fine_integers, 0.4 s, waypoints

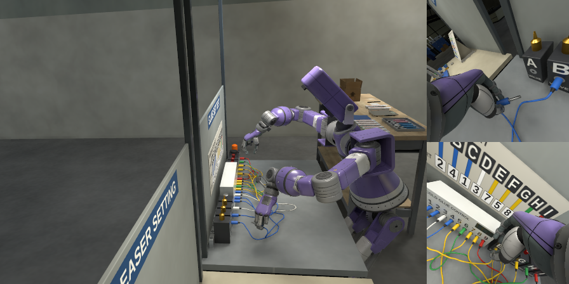R 462 -349 225, 0 0 -100, 98 -18 0, 27, tips 15 26 124, 23 68 126, 6 67 126, -10 40 66. L 509 199 88, 4 -5 -100, -57 -82 2, 9, tips 14 -34 124, 24 -57 126, 6 -58 125, -10 -43 56. Base. Camera 745 1429 899, -4 -95 -32, -100 6 -5
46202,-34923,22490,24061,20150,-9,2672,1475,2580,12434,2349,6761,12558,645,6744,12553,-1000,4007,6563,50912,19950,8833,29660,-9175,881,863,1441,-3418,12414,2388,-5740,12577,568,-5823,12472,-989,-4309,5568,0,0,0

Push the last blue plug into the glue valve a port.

46200,-34935,22447,24069,20162,-1,2705,1483,2588,12434,2348,6780,12557,645,6761,12559,-1003,4050,6503,55958,18451,7960,31322,-450,729,0,1600,-4834,12012,2212,-4868,12276,550,-5314,12261,-988,-4313,5560,-1,0,0
